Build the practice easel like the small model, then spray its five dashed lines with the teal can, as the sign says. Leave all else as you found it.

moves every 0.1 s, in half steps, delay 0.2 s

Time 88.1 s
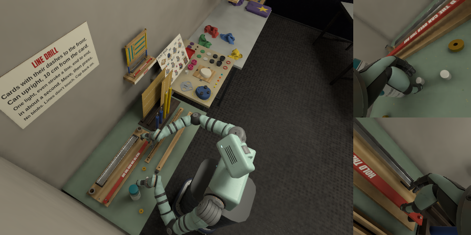C557 R474847417498600502412497548043t512511605i517567606m503566605e563786434 L474864338500600500600500494031t513482604i518438605m504438605e529829269

L502512499
hold
hold
Lt500498500i500503500m500503500
Lt500496500i500505500m500505500
hold
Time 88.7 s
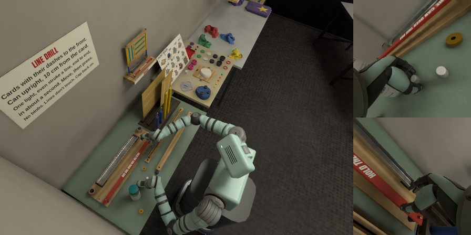C557 R474847417498600502412497548043t512511605i517567606m503566605e563786434 L474868338500600500600500494031t513482604i518438605m504438605e530830269

Lt500497500i500505500m500505500
Lt500497500i500505500m500505500
Lt500497500i500505500m500505500
Lt500497500i500505500m500505500
Lt500497500i500505500m500505500
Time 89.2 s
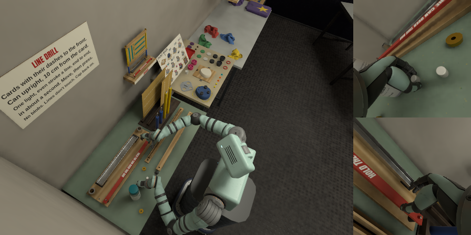C557 R474847417498600502412497548043t512511605i517567606m503566605e563786434 L474868338500600500600500494020t513478604i518446605m504446605e530830269

Lt500497500i500505500m500505500
Lt500501500i500502500m500505500
Li500500499m500505500
Lt500495499i500503499m500501499
Lt500489498i500506498
